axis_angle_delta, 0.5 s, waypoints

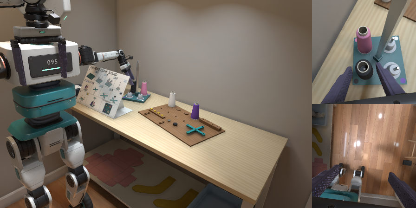R 410 -162 458, 0 0 -100, 0 -100 0, 128. L -115 798 111, 41 23 -88, 50 -87 1, 62. Base. Camera 1168 -506 701, -57 72 -39, 77 64 6

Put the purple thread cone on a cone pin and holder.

right position: 0.0 0.0 0.0
left position: 1.3 -0.4 7.4; rotation: 0.02 0.01 -1.00 4.2
base: 0.0 0.0 0.0
